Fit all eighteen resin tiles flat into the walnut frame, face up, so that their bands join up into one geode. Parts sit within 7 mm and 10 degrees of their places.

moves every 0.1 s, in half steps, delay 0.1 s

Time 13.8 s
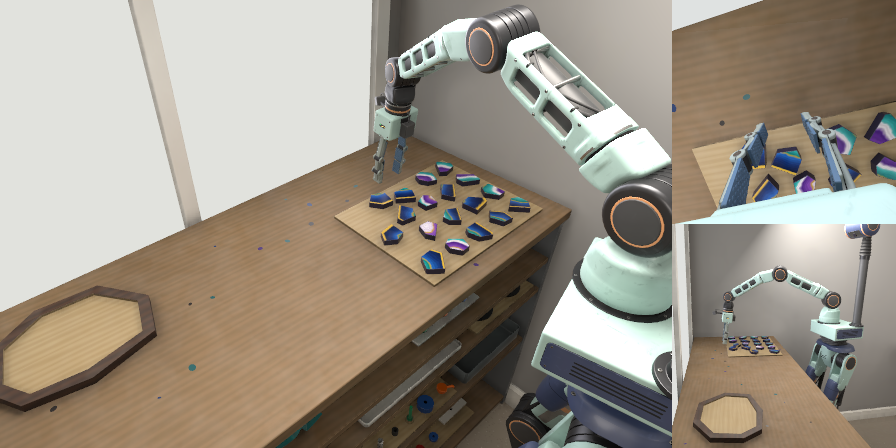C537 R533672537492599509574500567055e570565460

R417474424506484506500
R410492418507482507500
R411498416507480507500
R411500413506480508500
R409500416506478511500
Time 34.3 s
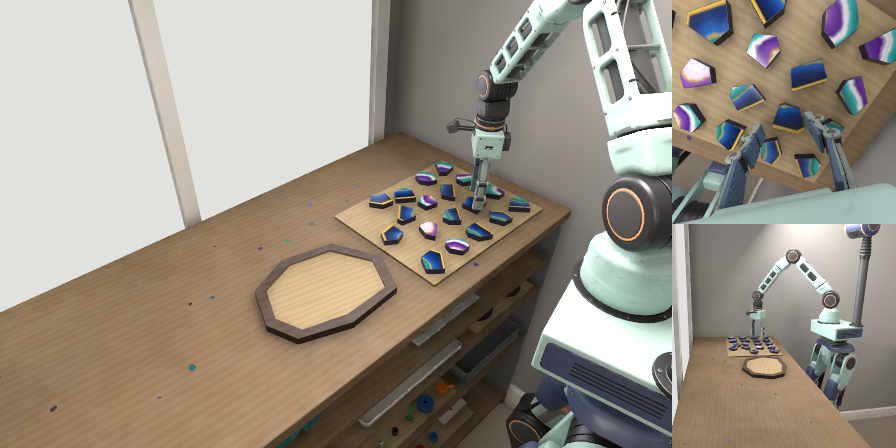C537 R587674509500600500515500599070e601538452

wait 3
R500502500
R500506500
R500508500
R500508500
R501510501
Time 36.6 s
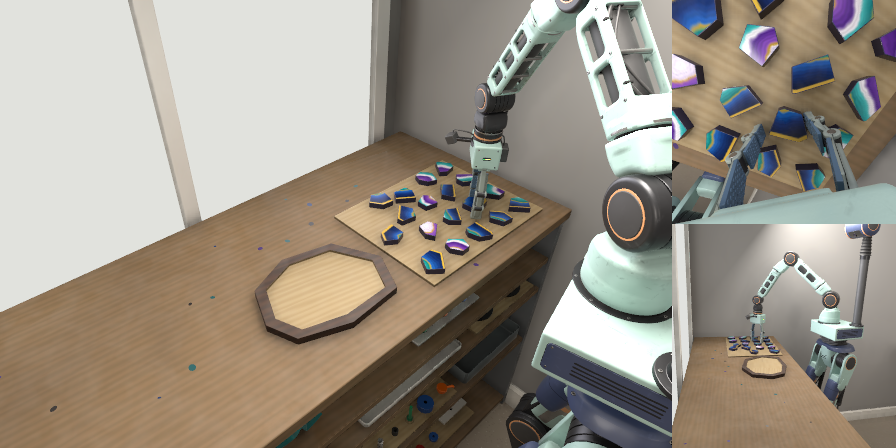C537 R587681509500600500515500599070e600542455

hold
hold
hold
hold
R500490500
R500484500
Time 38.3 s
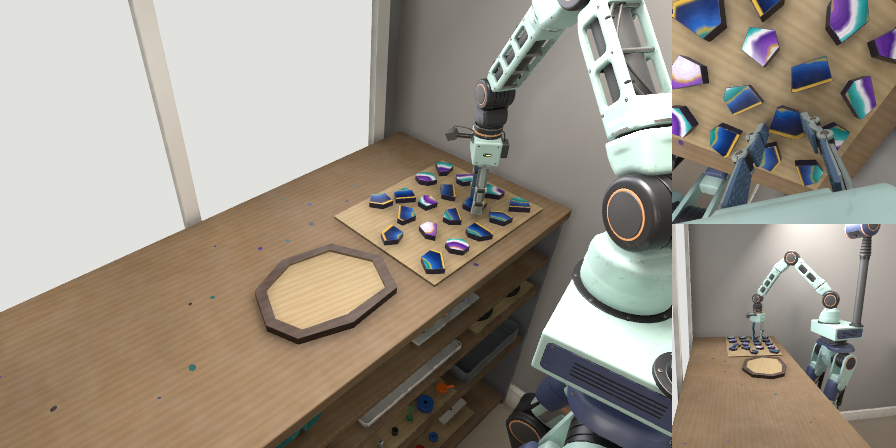C537 R587679509501600500515500599058e600541454

R499468499
R478456485500510500500
R447454460500522500500
R419466440500534500500
R405482429500544500500
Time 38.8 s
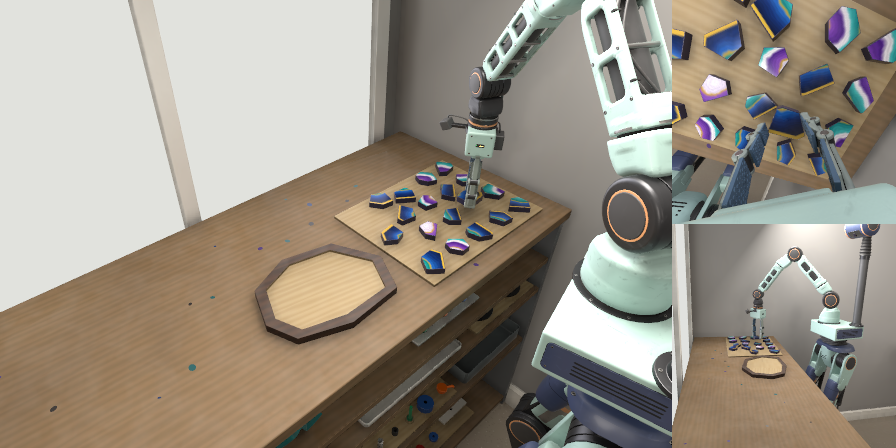C537 R580670503500600500527500596058e597536448

R398496425499550499500
R395500422499554499500
R396500424500556500500
R399500426500558500500
R399500426500562500500
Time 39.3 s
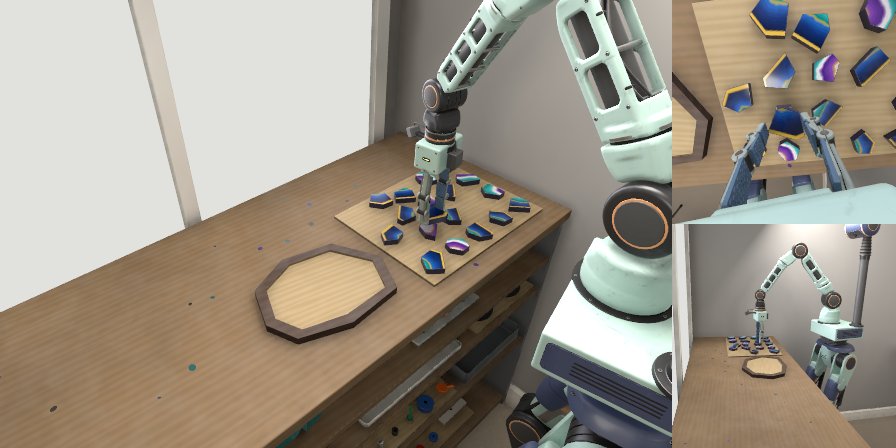C537 R552669483501600500569500572058e580531435

R396500424499564501500
R396500424499564501500
R396500424500566500500
R398500425500564500500
R396500424501564501500
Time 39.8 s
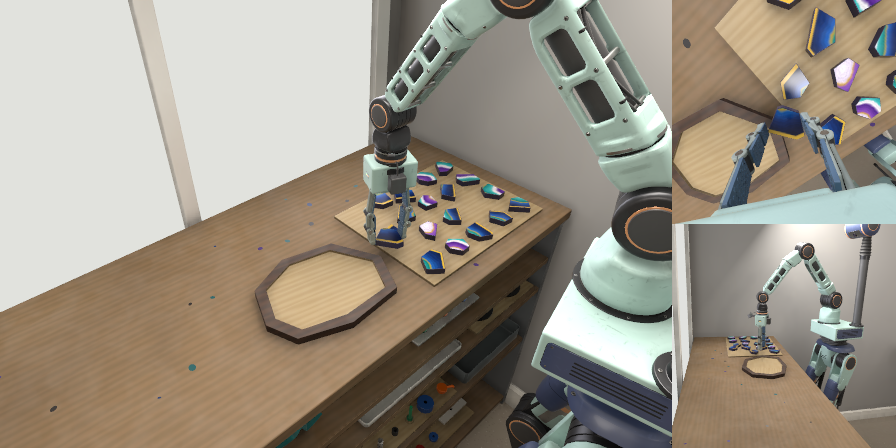C537 R524669462500600499598500521058e563532420

R398500425501562501500
R398500425501560501500
R396500426500558500500
R396500426500554500500
R398502425501550501500
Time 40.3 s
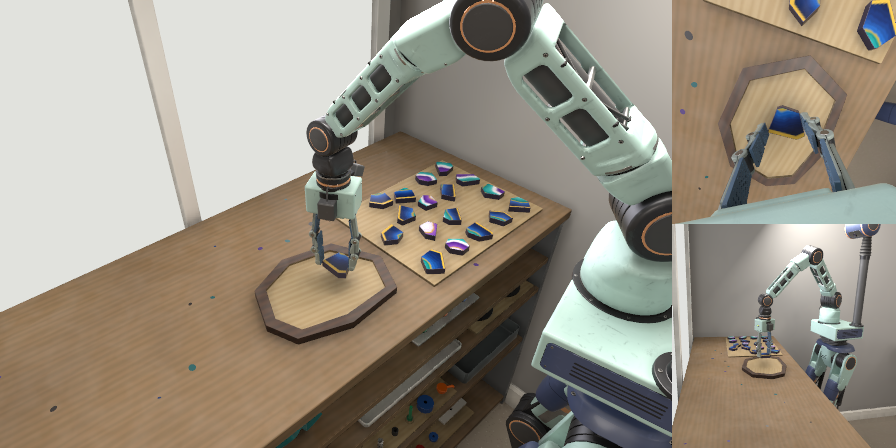C537 R496668441500600499594499466058e549539403

R398504425500546503500
R411506435500536503500
R432512452501522501500
R457516470500512503500
R481514488
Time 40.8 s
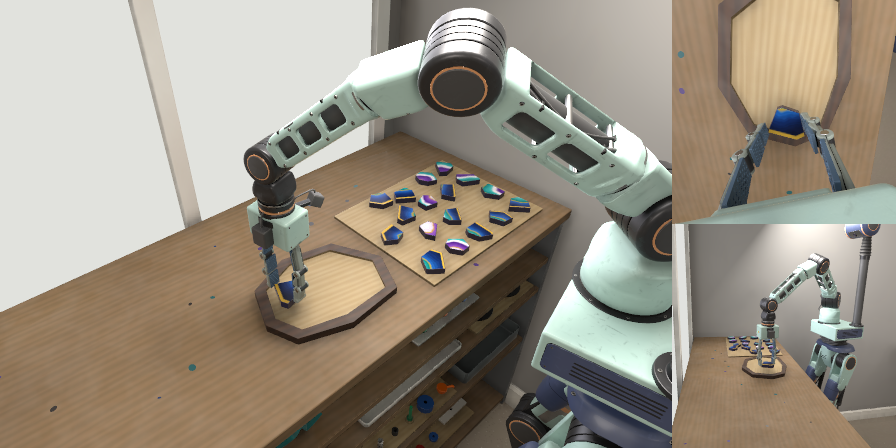C537 R473671424500600500578500438058e538550390

R494510497
R500504500500500500500
hold
hold
hold
hold
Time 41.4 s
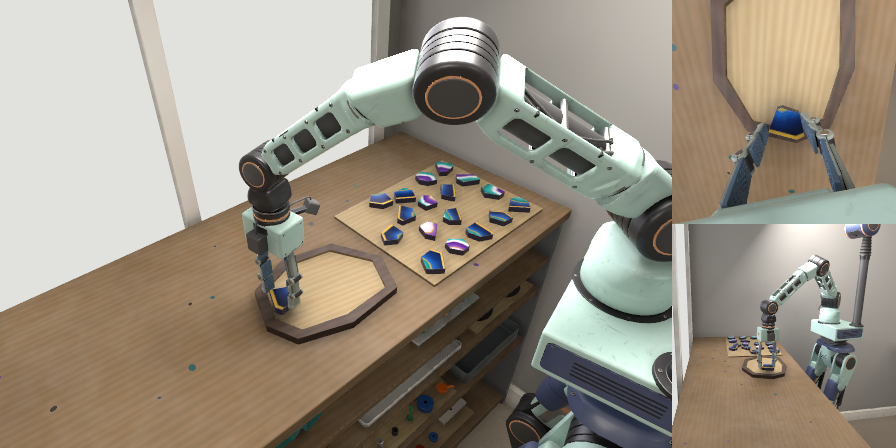C537 R472672423499600500577501437058e536552389

hold
R501502501
R503504503
R504508504
R503508503
R500508500
R499508499
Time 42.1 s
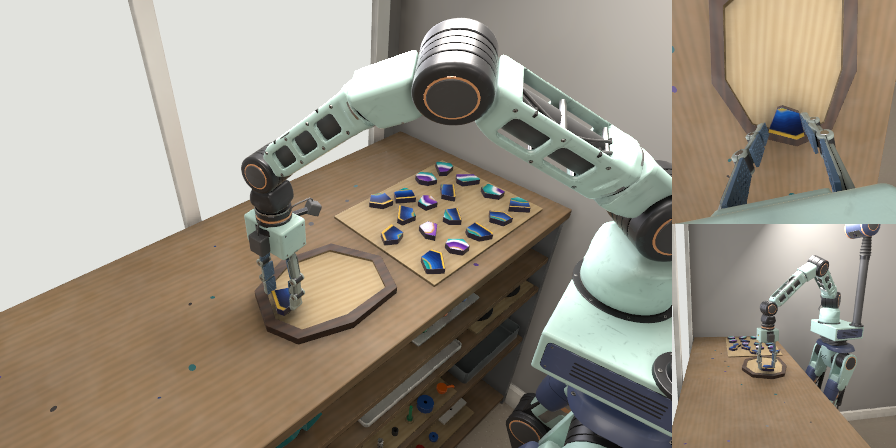C537 R472674424499600500577500437058e536553390

R499510501
R500510500
R500510500
R499508499
R497508497
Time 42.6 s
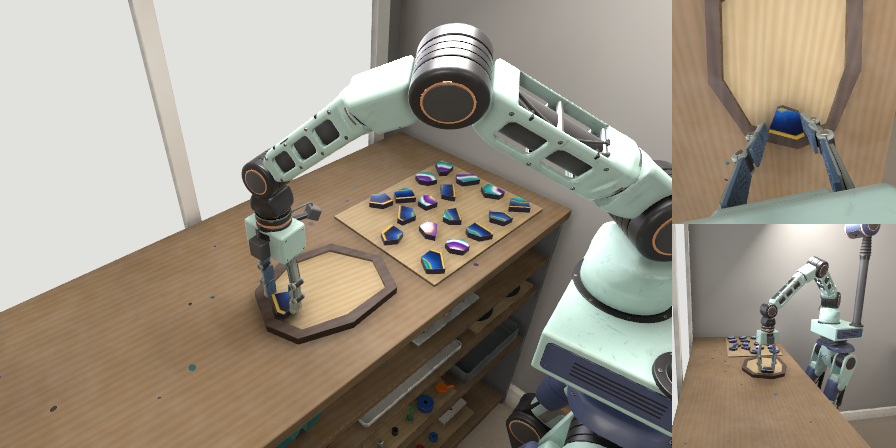C537 R472677424499600500577501437058e535554390

R497508497
R497508497
hold
R500500500
hold
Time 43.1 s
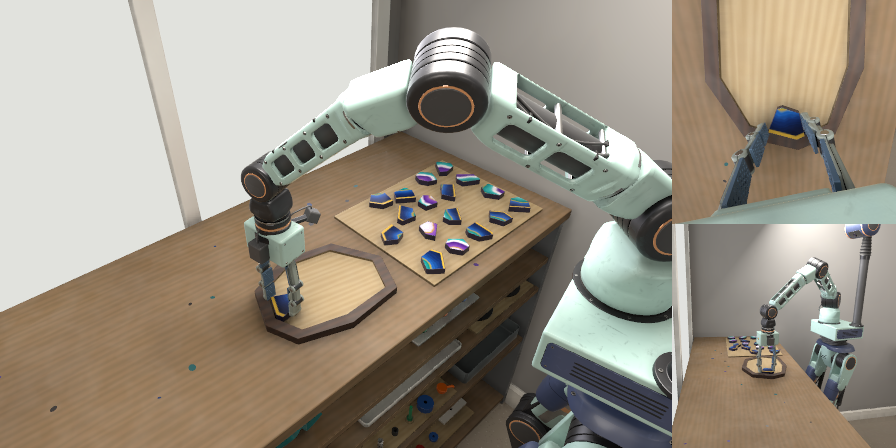C537 R472678423499600500577501437058e534555390

hold
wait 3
R500500500500500500510
R500500500500500500507
hold
hold
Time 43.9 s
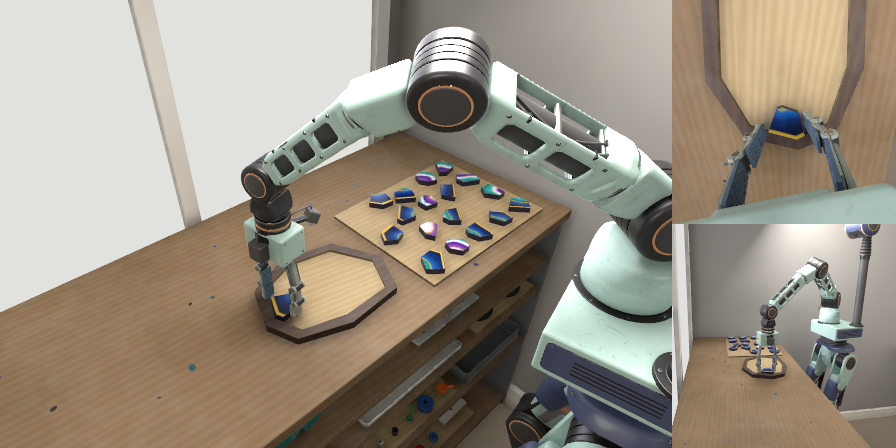C537 R472678423499600500577501437065e534555390

R500490500
R501470501500498500500
R513458521500486500500
R534460554499464499500
R550472584499446499500
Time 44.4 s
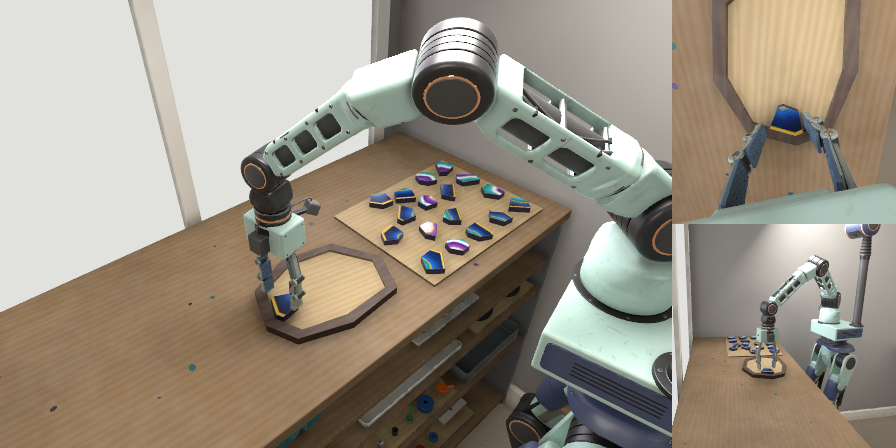C537 R473672425499600500580501440065e536552391

R559486597499434499500
R561496596500426500500
R556500592500424500500
R555500588500424500500
R552500585500422500500
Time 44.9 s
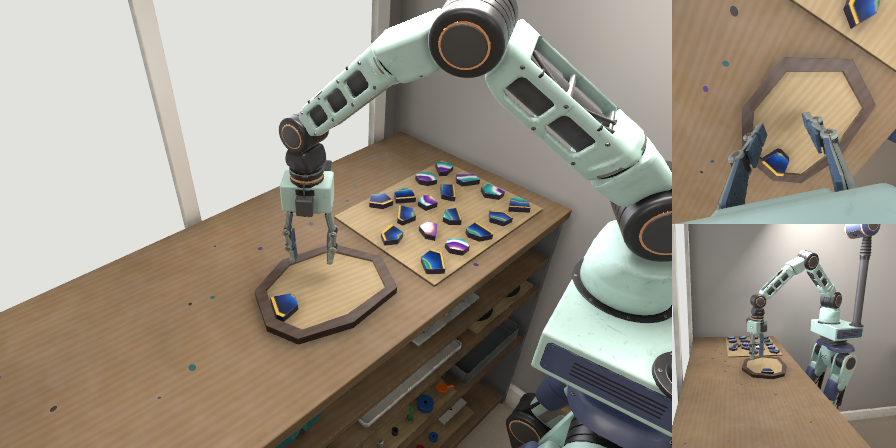C537 R488669449500600500600500497065e544545409

R552500582499422499500
R549500579499424499500
R549500579500424500500
R550500581500424500500
R550500584500424500500
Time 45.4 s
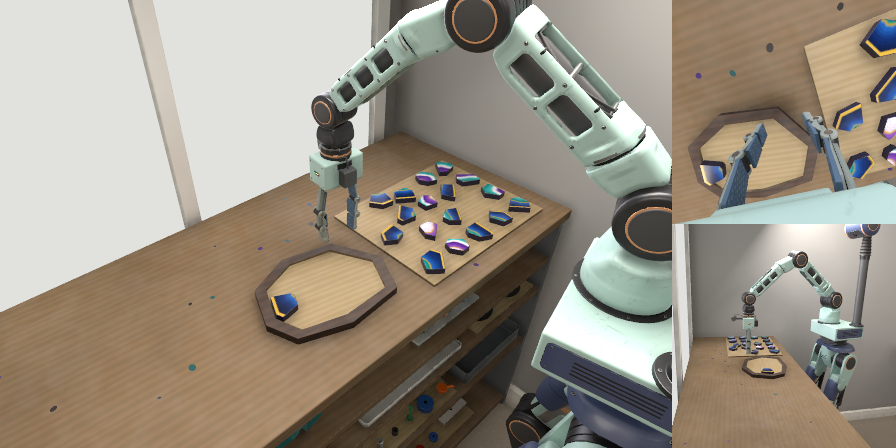C537 R501669472500600499577500564065e553545427

R550500584500424500500
R553500589500422500500
R556500592500424500500
R558502596499426501500
R561506596499432501500
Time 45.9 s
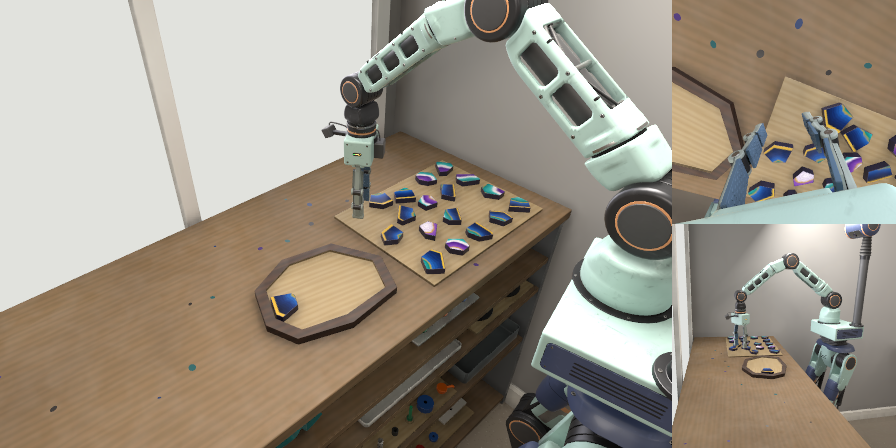C537 R516668496501600500517500599065e565548443

R555514588501446501500
R538522561501466501500
R519524535501484499500
R507520515501494499500
R500510503
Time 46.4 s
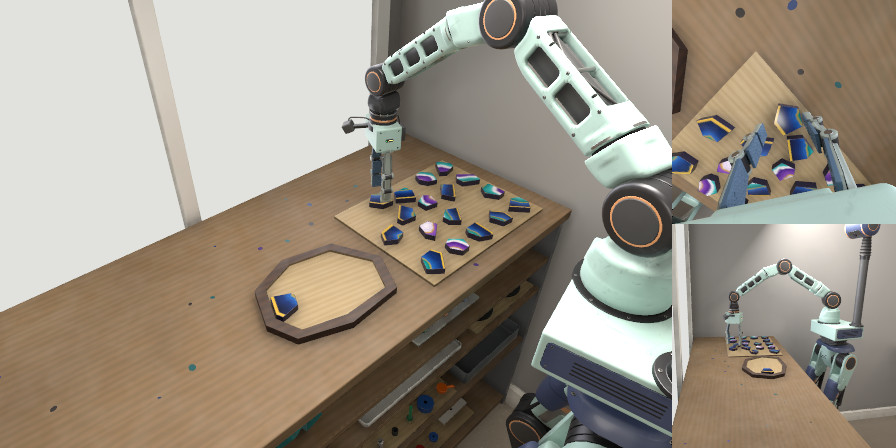C537 R528673515501600499475501597065e573556456

R499504499
hold
hold
hold
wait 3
R501506499
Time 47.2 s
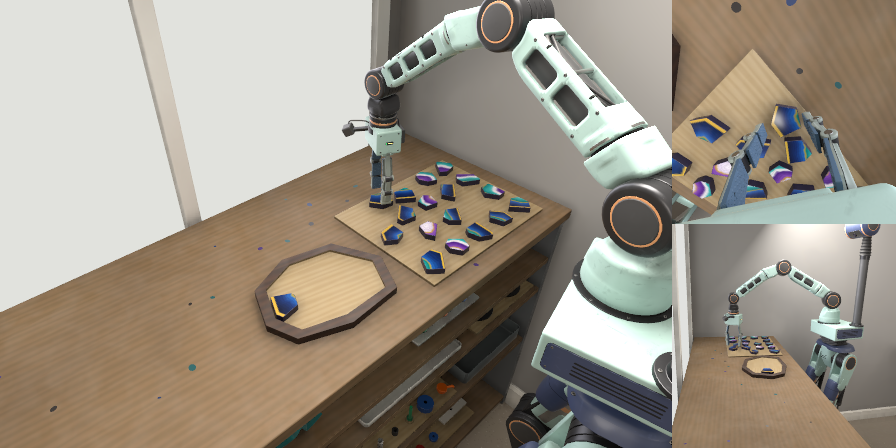C537 R528674515501600500475500597065e573557456

R500514497
R500520497
R500518500
R500514500
R500508500
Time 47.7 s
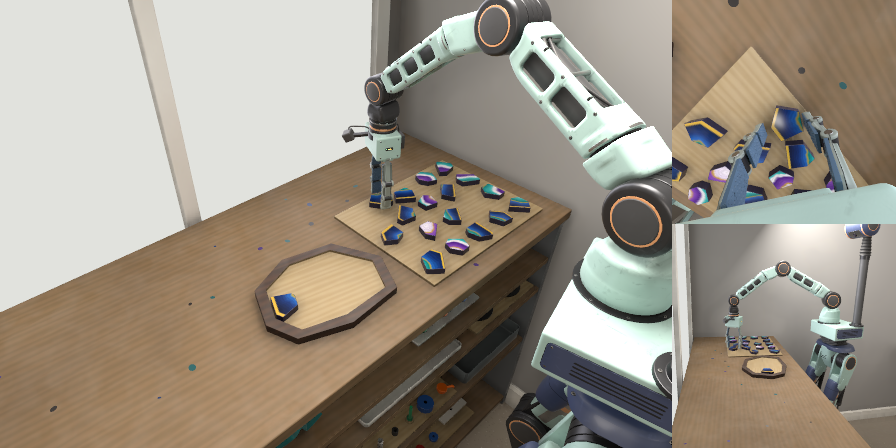C537 R528678515501600500475500597065e572559457

R500504500
hold
hold
R500500500500500500482
hold
hold
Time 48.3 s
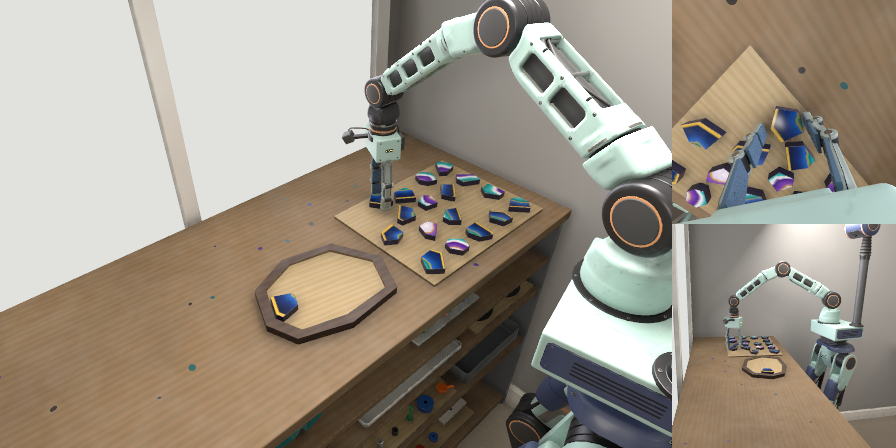C537 R528679515501600500475500597063e572559457

hold
hold
hold
R500498500500502500492
R499480499
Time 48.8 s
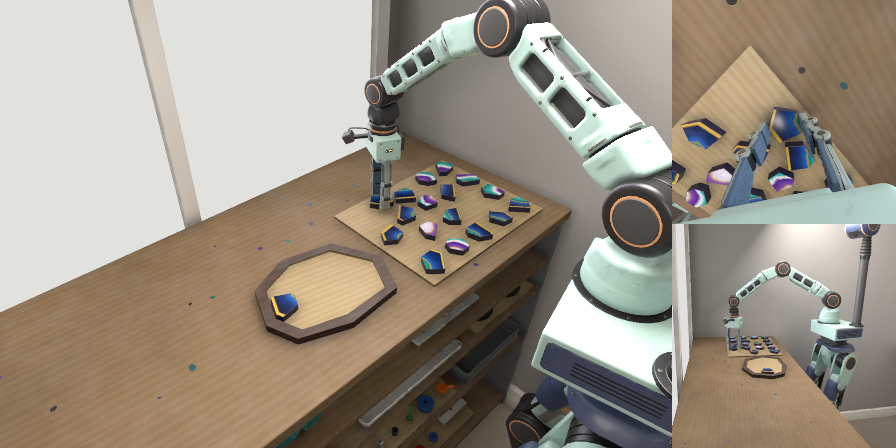C537 R528679515501600500475500597052e572559457

R496460493500504500500
R475452465500520500504
R452458435500538500500
R435472414501552499500
R429488403499562499500
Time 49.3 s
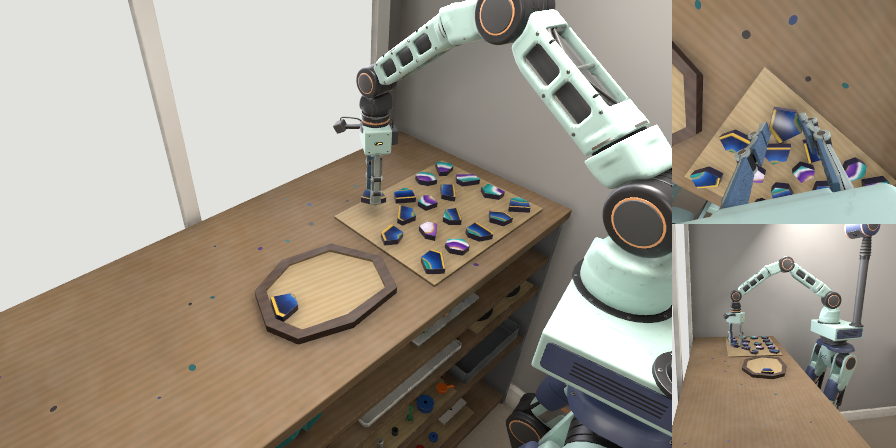C537 R521669505500600500495500600052e570552451

R427498400500570500500
R425500399500576500500
R428500402500576500500
R428500402500578500500
R428500402500578500500
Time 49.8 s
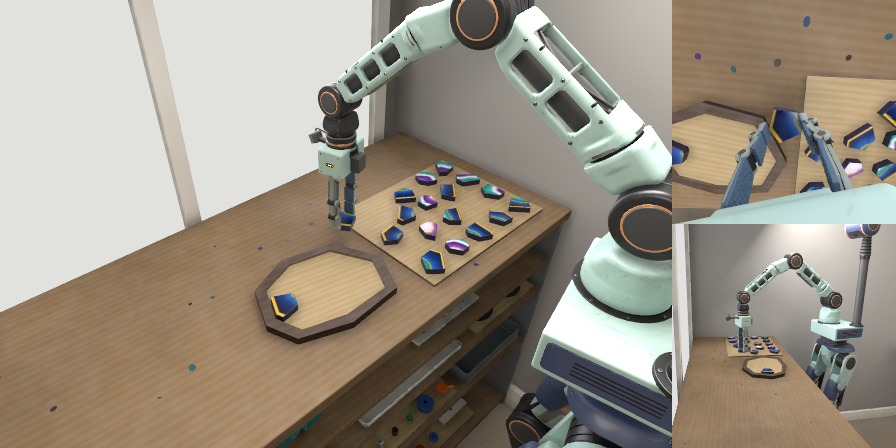C537 R501668478500600500558500581052e556547434

R428500402500576500500
R427500400500574500500
R425500402500570500500
R427502403500564500500
R431506407499556501500
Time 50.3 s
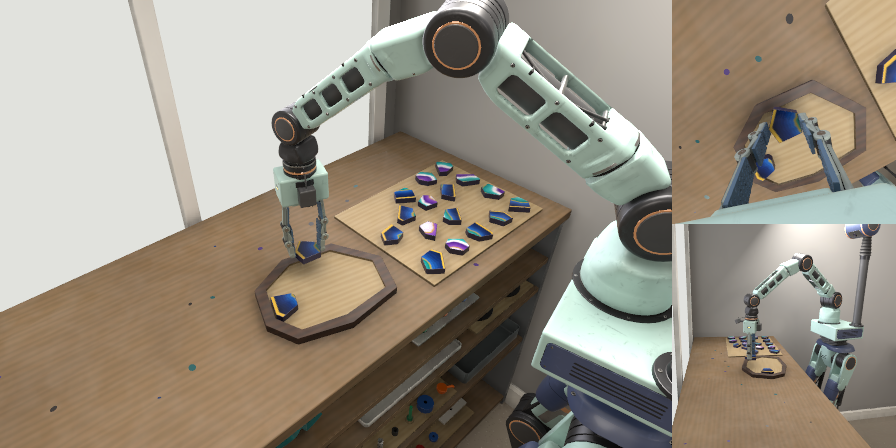C537 R481668451501600499596500526052e544549415

R446510424500538503500
R463514449501520501500
R479514472
R491512492
R500508500
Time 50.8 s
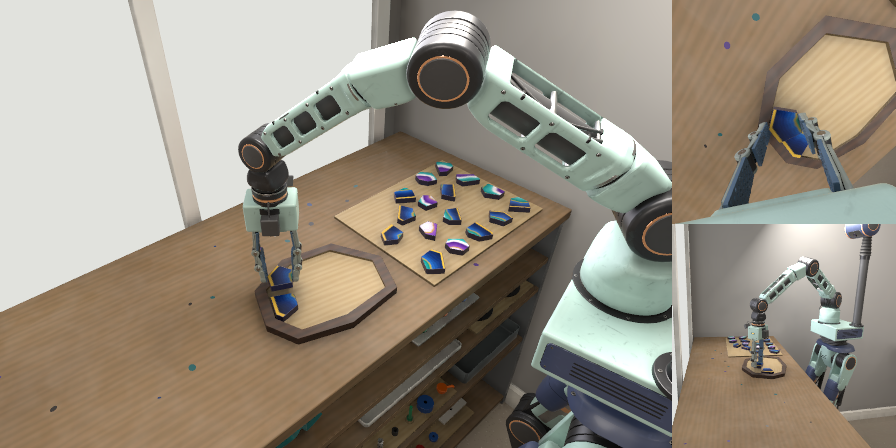C537 R470671436500600500600500502052e537554403

hold
R500500500500502500500
hold
hold
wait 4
R499504499
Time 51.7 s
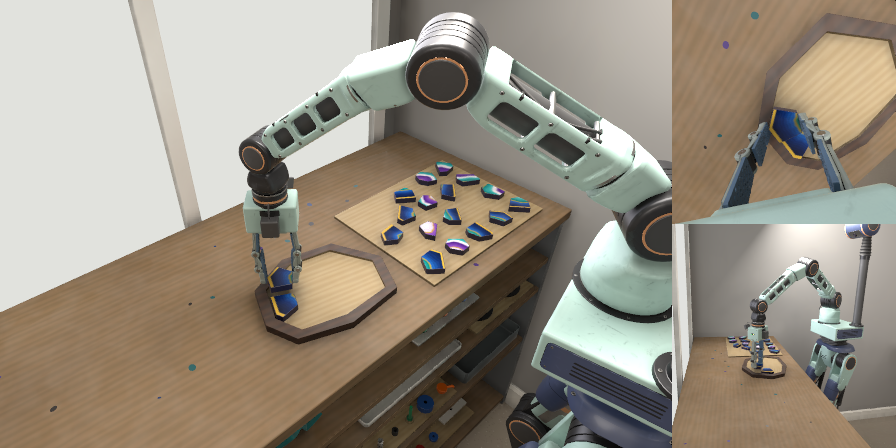C537 R470672436500600500600500501052e536554403

R497506497
R497508497
R500508500
R500508500
R500508500
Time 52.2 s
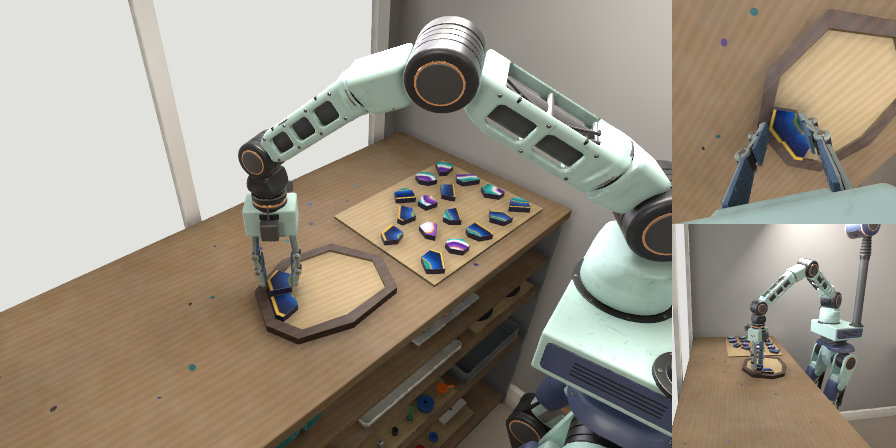C537 R470674436500600500600500501052e536555403

R500508500
R500510500
R499510499
R497510497
R496508496
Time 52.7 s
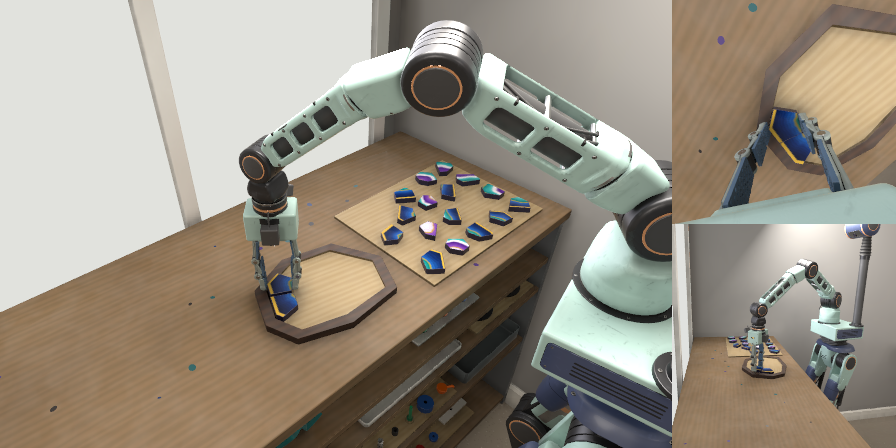C537 R469677435500600500600500501052e535557404

R497506497
hold
hold
R500502500500500500519
hold
hold
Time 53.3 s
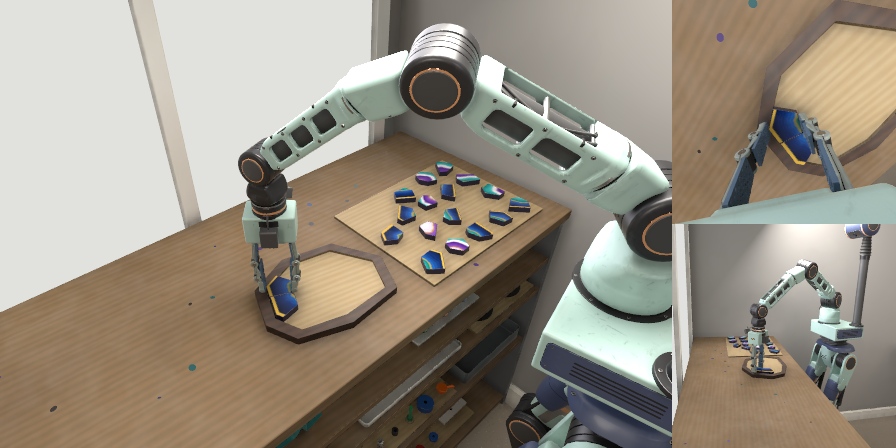C537 R469678435500600500600500501052e534558404

hold
hold
hold
R500490500
R501472501
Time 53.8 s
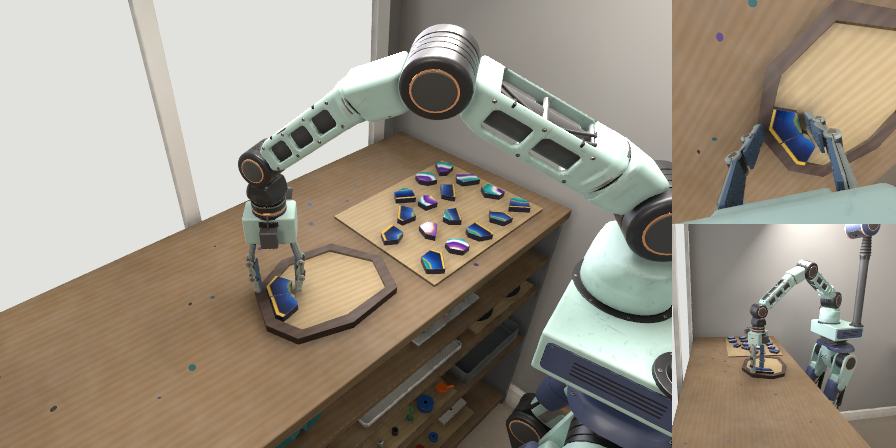C537 R469678435500600500600500501071e534558404

R519458515500488500500
R545460540500470500500
R570470563499452499500
R583486573499438499500
R587496577499430499500
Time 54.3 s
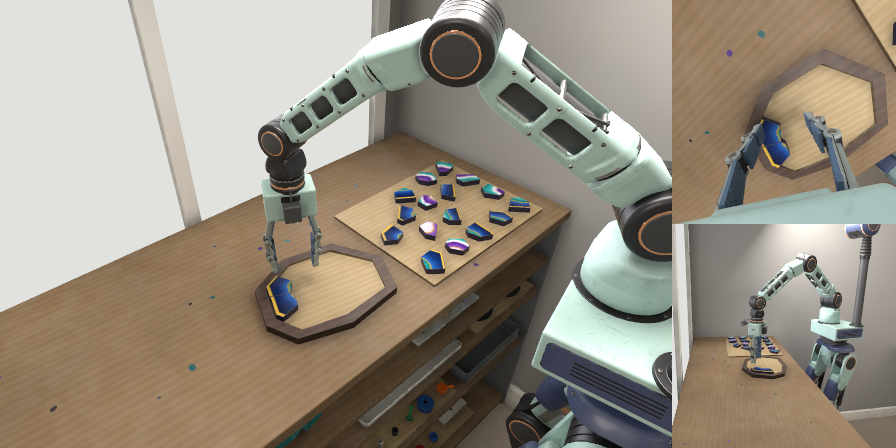C537 R480669445500600500596500527071e541549408

R584498574499428499500
R580500573500426500500e544478553
R578500569500426500500e544482550
R577500567499424499500
R574500567499424499500
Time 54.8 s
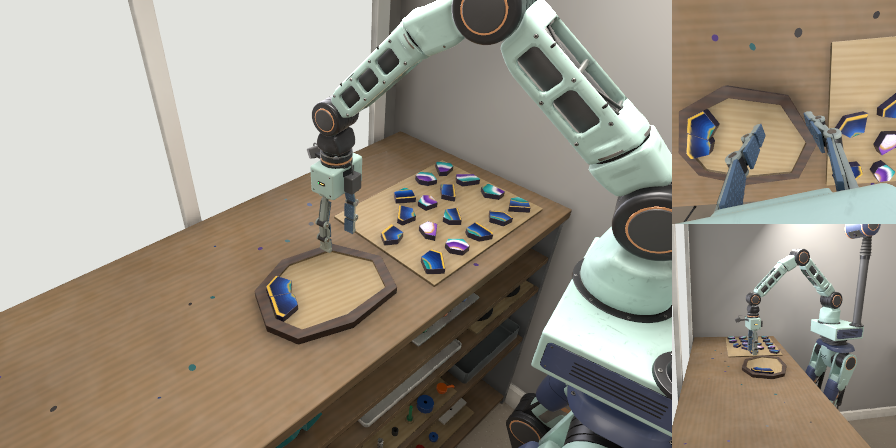C537 R502669465500600500557500582071e554542423

R575500569500426500500
R578500569500426500500
R581500571500426500500
R583500576500426500500
R584502577500430500500
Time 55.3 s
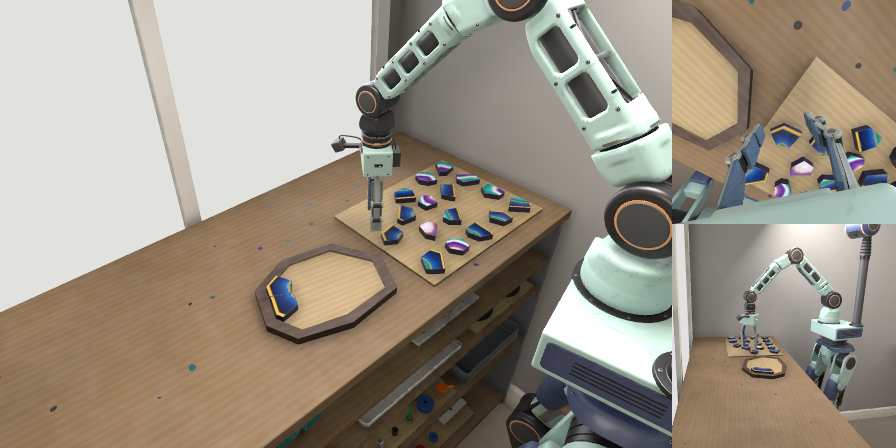C537 R523669484500600500491500600071e569540438

R586506575500438500500
R572514563500454500500
R549522544500472500500
R526524525501486499500
R510518510
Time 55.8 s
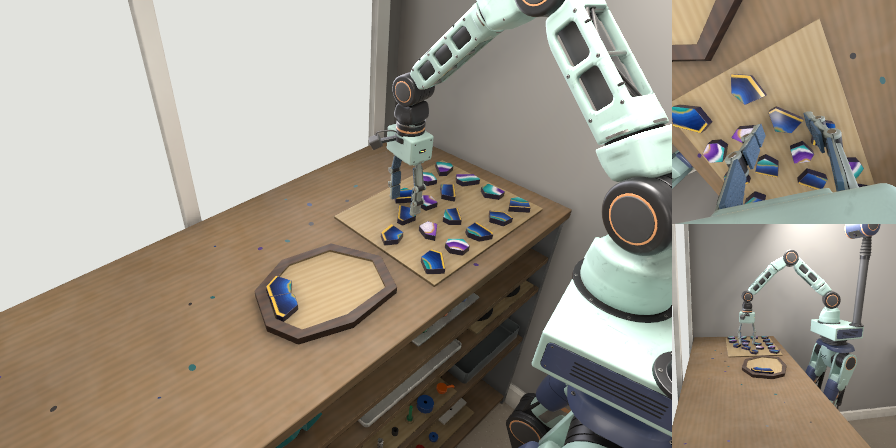C537 R542672500500600500450500586071e583542450

R503510503
R500504500
R499500499500500500500
R499500499
hold
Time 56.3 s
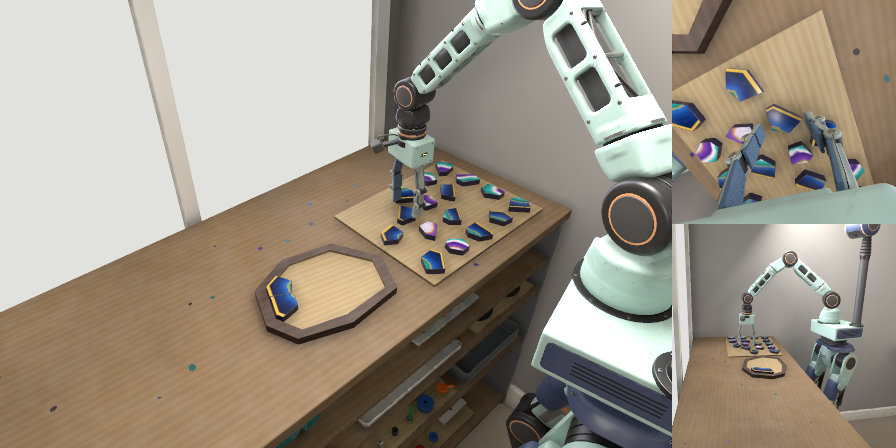C537 R542674501501600500449500586071e583544451

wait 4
R501506501
R500514503
R500518503
R499518501
R500514500
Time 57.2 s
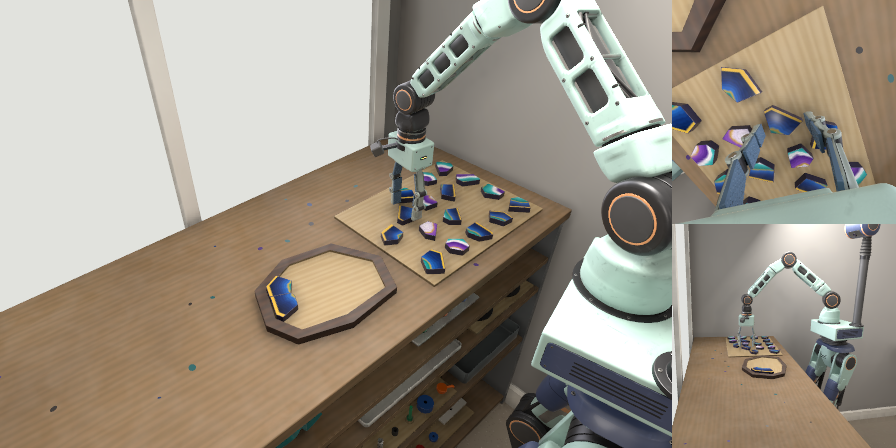C537 R542677501501600500449500586071e582545453

R500508500
R500504500
hold
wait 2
R500500500500500500484
hold
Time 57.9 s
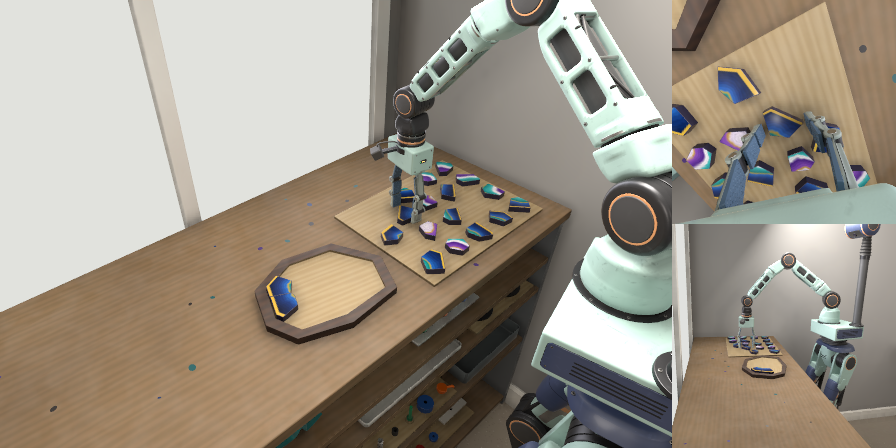C537 R542679501501600500449500586071e582547453

hold
hold
hold
hold
R500490500500502500493
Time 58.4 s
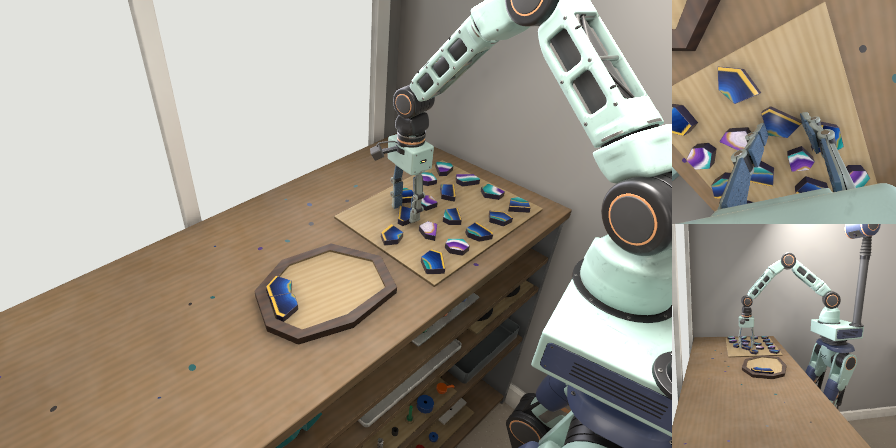C537 R542679501501600500449500586059e582547453

R499470499500504500504
R493456487500520500500
R484458468500546500500
R477470451500566500500
R474482446499574499500
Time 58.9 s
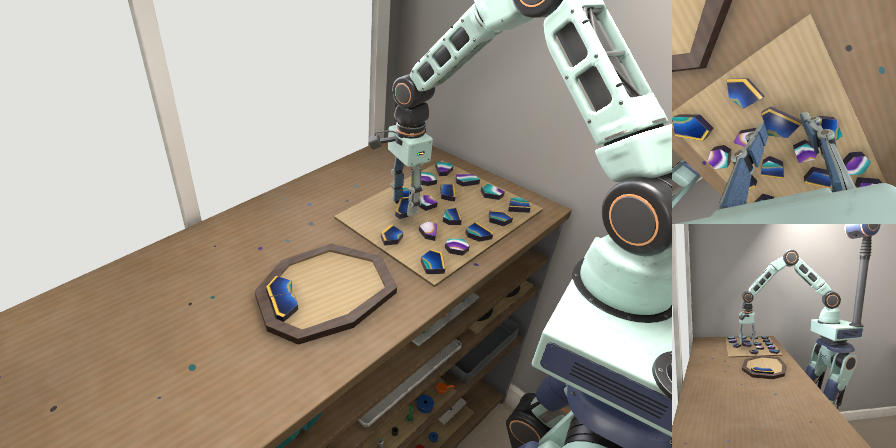C537 R541671498500600500464500593059e581541448

R476490447499578499500
R476496450499578499500
R476498453500576500500
R478500454500578500500
R479500455500578500500
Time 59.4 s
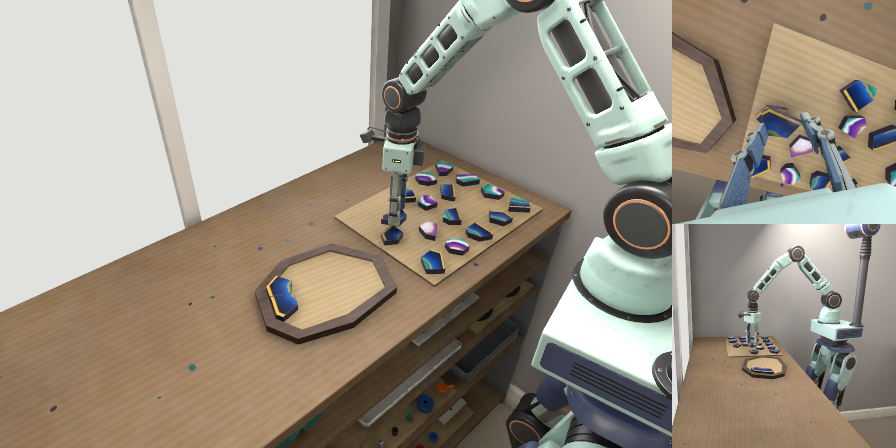C537 R534669484500600500535500594059e573536437

R479500455500576500500
R479500455499576499500
R479500455499578499500
R478500454501578499500
R478500454501578499500
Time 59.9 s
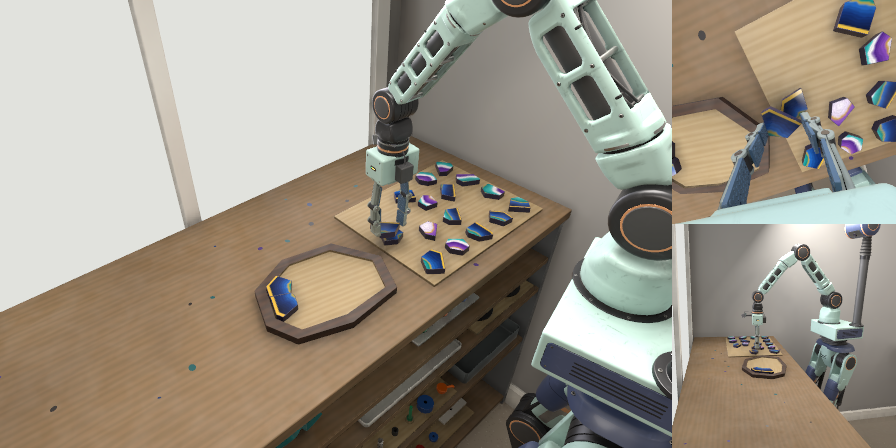C537 R528669472500600499588500547059e565534426

R477500451500578500500
R475500451500578500500
R473500447500578500500
R471504440500578500500
R473508444500564500500
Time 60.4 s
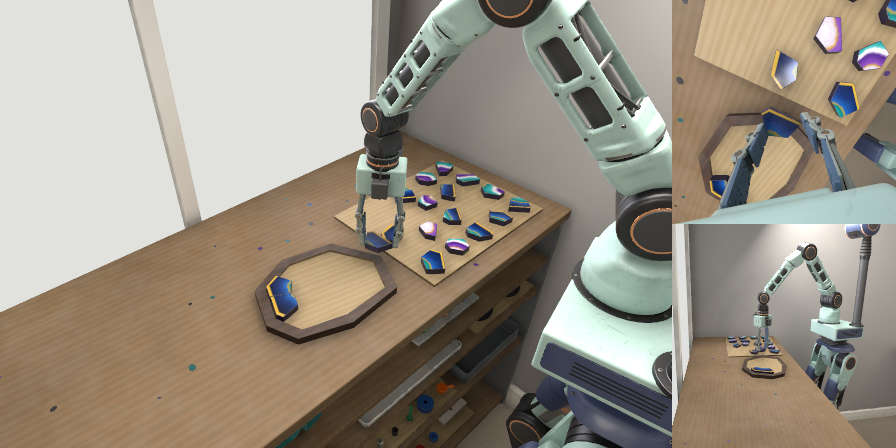C537 R522669459500600499597500476059e558533413

R477512451501544499500
R483514465500524500500
R491514483
R498510496
R500504500
